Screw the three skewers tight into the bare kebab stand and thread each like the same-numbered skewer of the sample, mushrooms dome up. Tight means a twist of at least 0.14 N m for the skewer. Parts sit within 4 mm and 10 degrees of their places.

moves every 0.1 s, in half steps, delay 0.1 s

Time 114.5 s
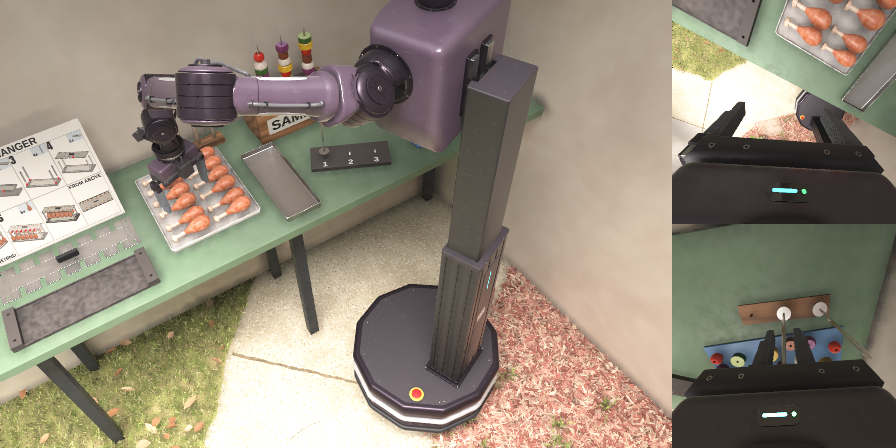C549 R554778687500600500587500549026e586670630 L394742482500600500559500581110e440637434

hold
hold
hold
hold
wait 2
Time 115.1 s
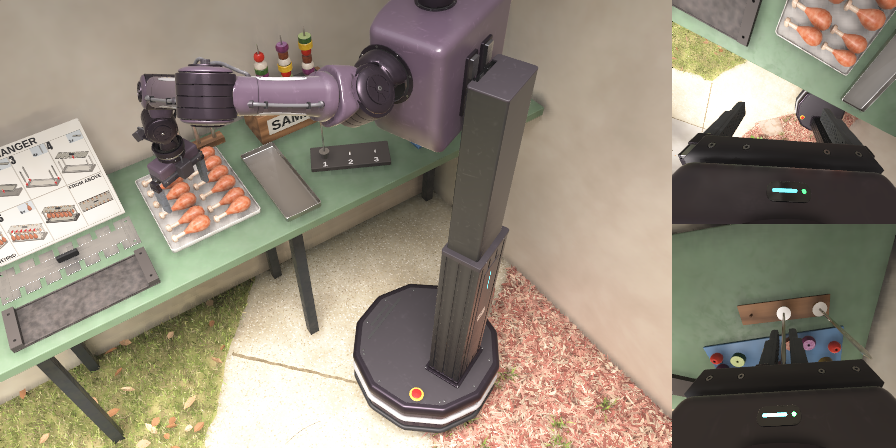C549 R554778687500600500587500549006e586670630 L394742482500600500559500581110e440637434

hold
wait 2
R501488498
R499476496
R495458489500490500500
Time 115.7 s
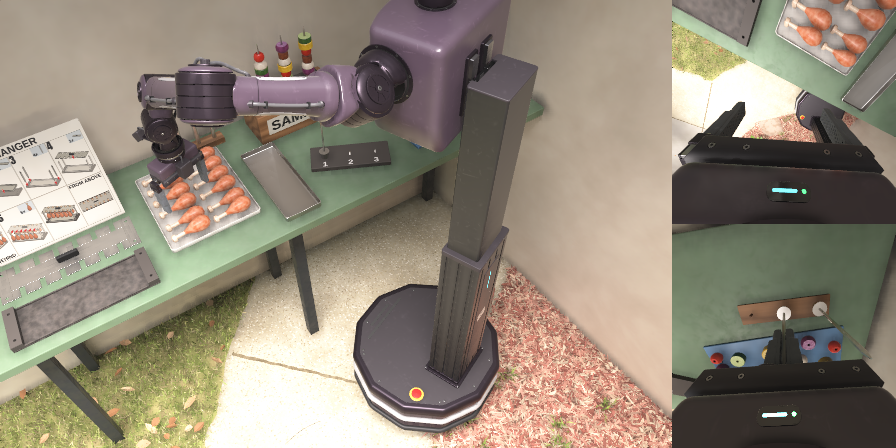C549 R554778687500600500587500549005e586669630 L394742482500600500559500581110e440637434

R488444478500476500500
R476442455498454501500
R462452433498432501500
R447468416500418500500
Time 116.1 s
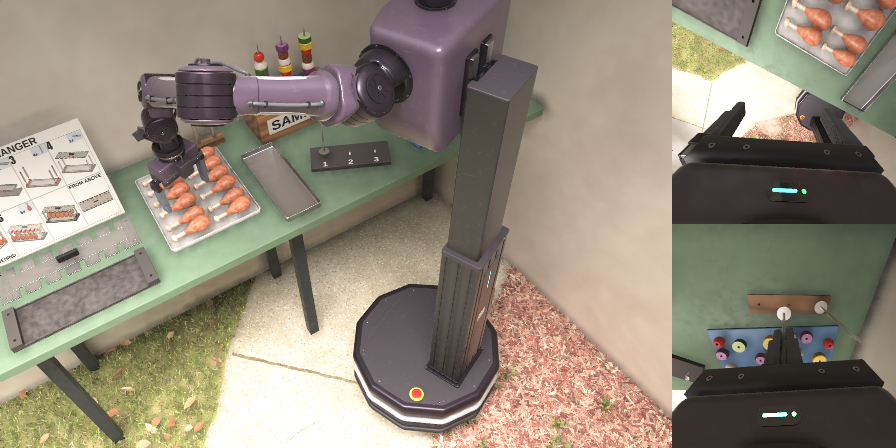C549 R551767682500600500575500566005e592665629 L394742482500600500559500581110e440637434

R440484404500412500500
R437494399498412501500
R436496397498412501500e485492504
R436498395498410501500e471486509
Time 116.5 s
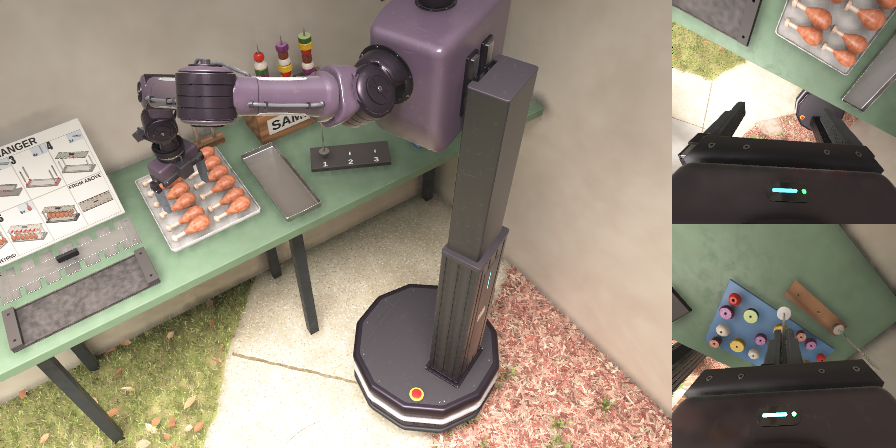C549 R538763662500600500519500598005e596664627 L394742482500600500559500581110e440637434

R436498395500410500500
R436498395501410502500
R436498395498412501500
R436498397498412501500
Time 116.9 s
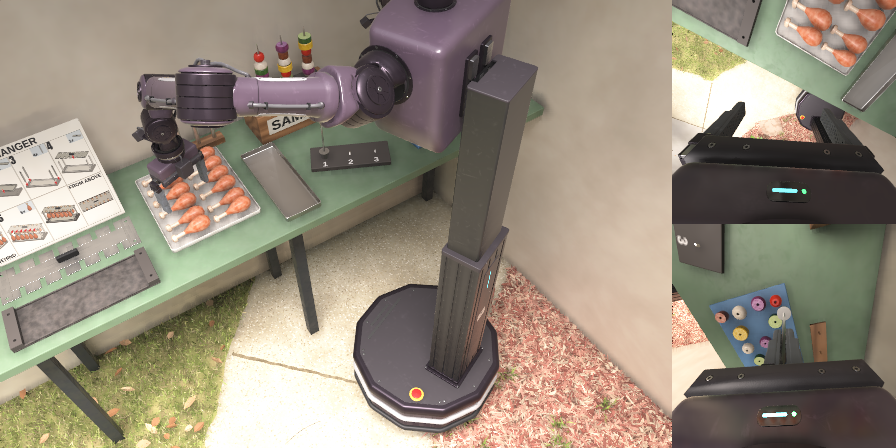C549 R523763639500600501451499587005e590662629 L394742482500600500559500581110e440637434

R436498397500410500500
R436498397500410500500e405484510
R436498397498412501500e393480503
R437498399498412501500
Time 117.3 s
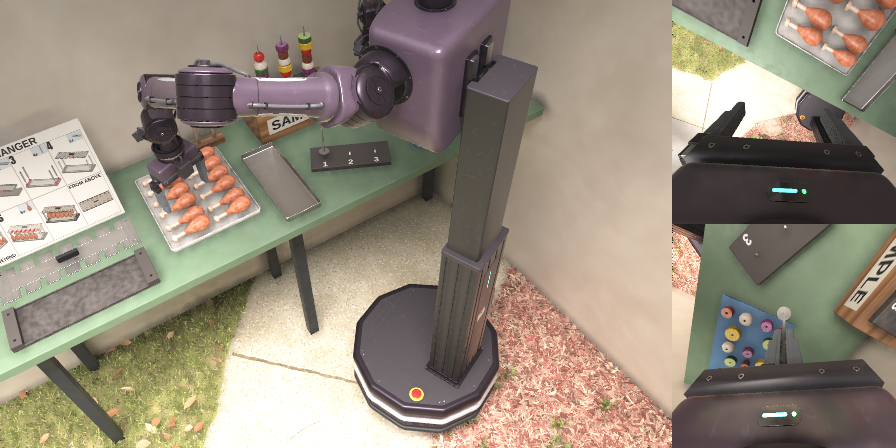C549 R508763616500600500406500535005e572659632 L394742482500600500559500581110e440637434

R439500400500416500500
R448508412500430500500
R456516427499448502500
R467526444499472502500
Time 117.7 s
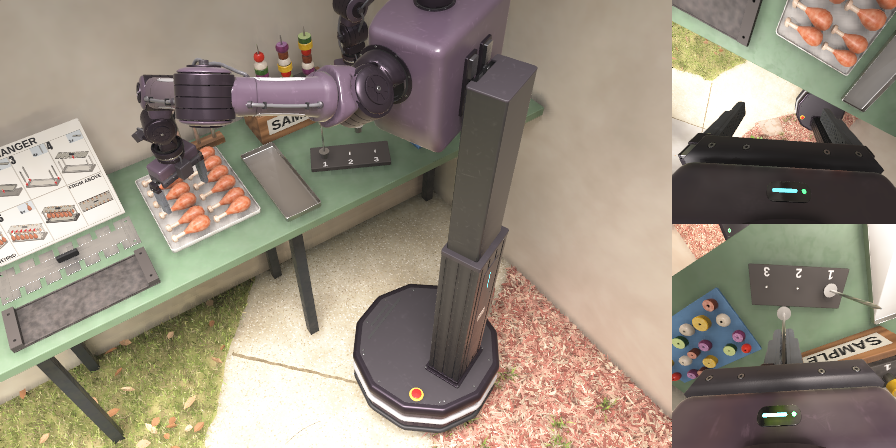C549 R495764594501600500404501474005e548658629 L394742482500600500559500581110e440636434

R480532462500490500500
R488526478500496500500
R495516487
R498506494
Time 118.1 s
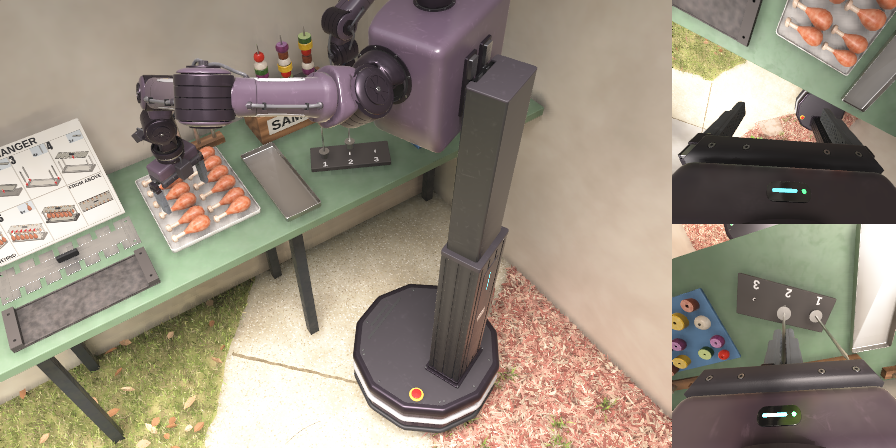C549 R489770585500600500408500460005e537662625 L394742482500600500559500581110e440636434

R502500499
hold
hold
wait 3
R505498505
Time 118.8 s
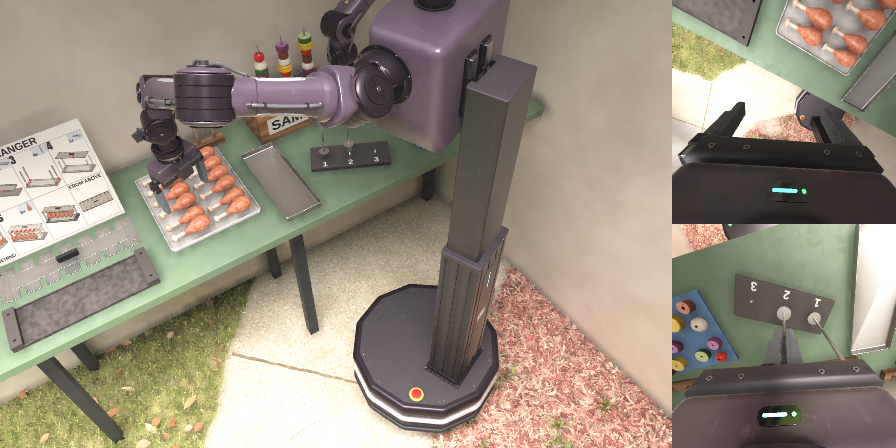C549 R488772584500600500408500460005e536662625 L394742482500600500559500581110e440636434

hold
hold
hold
hold
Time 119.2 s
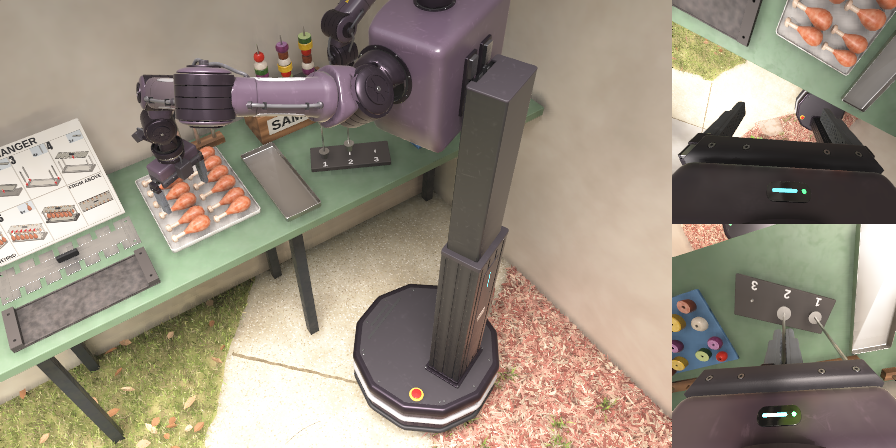C549 R489772585500600500408500460005e536662625 L394742482500600500559500581110e440636434

R504502499
R504508499
R504510499
R504510499
R504510499
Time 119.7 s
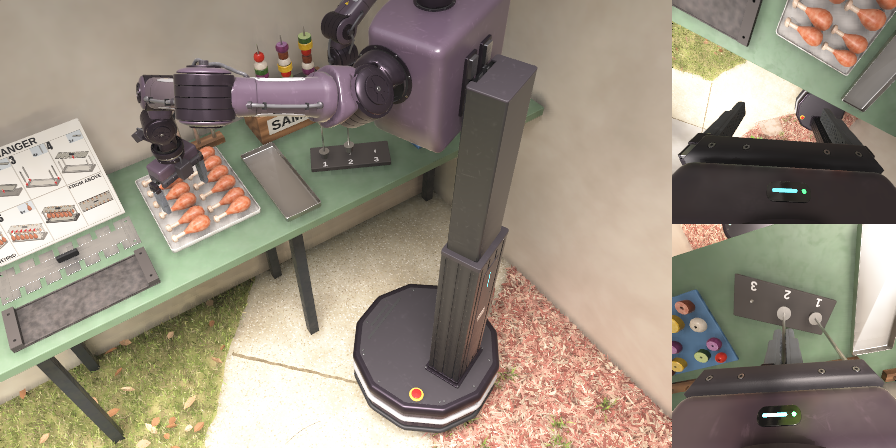C549 R489773584500600500408500460005e536663625 L394742482500600500559500581110e440636434

R504510501
R504496501
hold
hold
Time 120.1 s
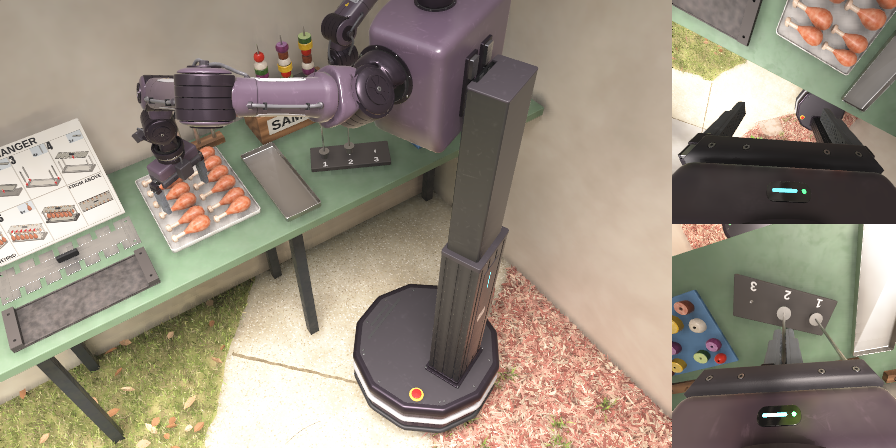C549 R489774584500600500408500460005e536664625 L394742482500600500559500581110e440636434

hold
hold
hold
R504494499
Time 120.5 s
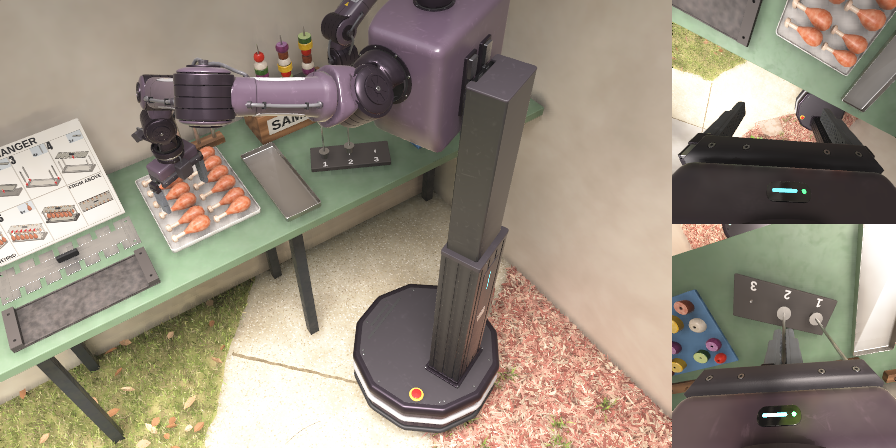C549 R489774584500600500408500460005e536664625 L394742482500600500559500581110e440636434

R506492498
R506492498
R504496499
R502502499
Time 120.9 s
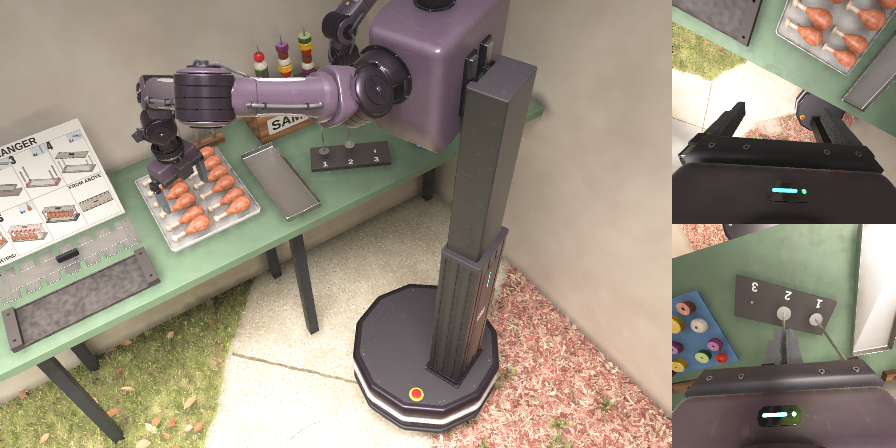C549 R489773584500600500408500460005e536663625 L394742482500600500559500581110e440636434

R502506499
R502508501
R504510501
R504510499
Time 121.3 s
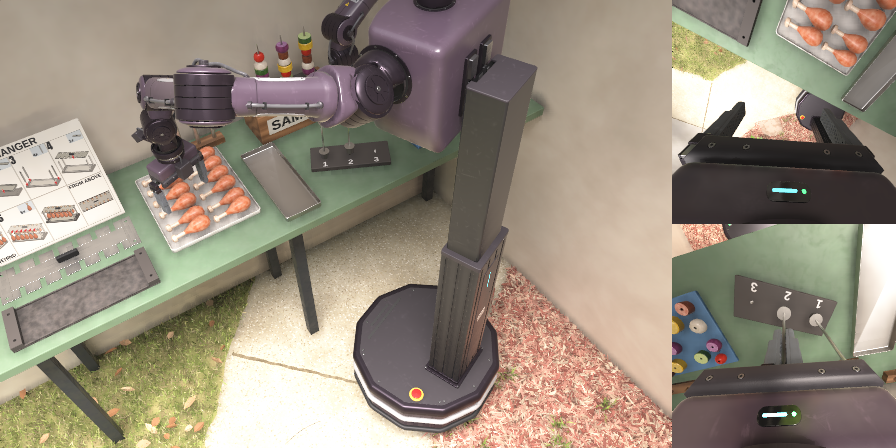C549 R489774584500600500408500460005e536664625 L394742482500600500559500581110e440636434

R504510499
R502508499
R504498499
R504496499
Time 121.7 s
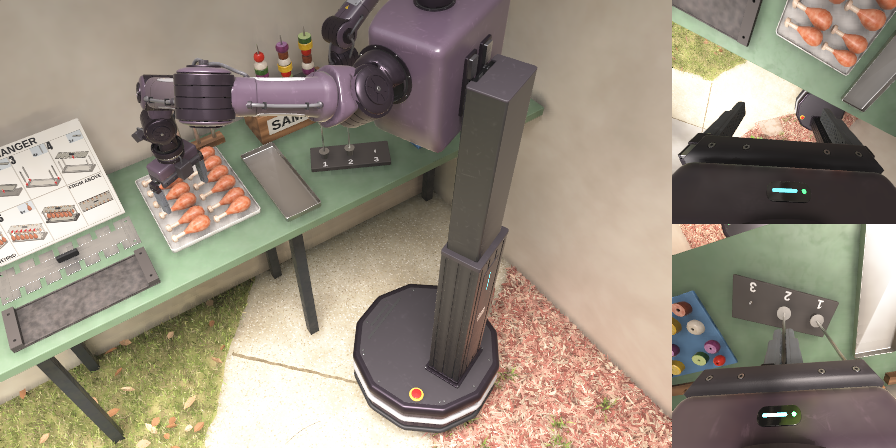C549 R489776584500600500408500460005e535665625 L394742482500600500559500580110e440636434

hold
hold
hold
hold
R504494499500546500500
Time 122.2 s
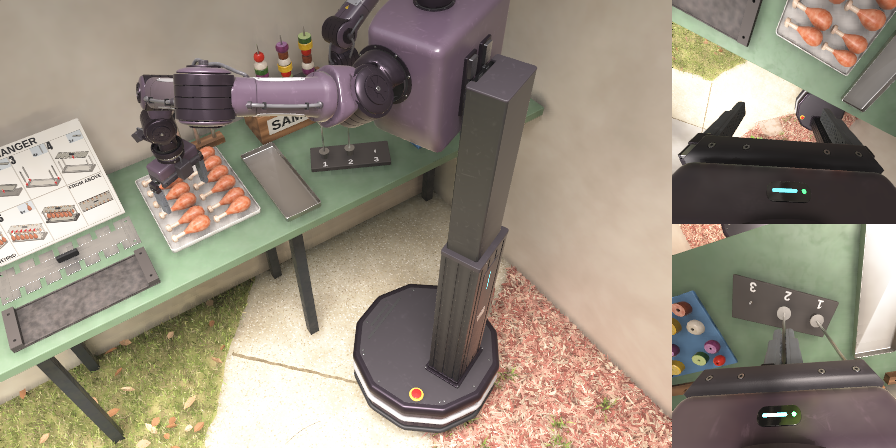C549 R489776584500600500408500460005e535665625 L394742482500600500559500581110e440636434

R504494499500594500500
R504498501498608501500
R504500501498608501500
R502500501498606501500
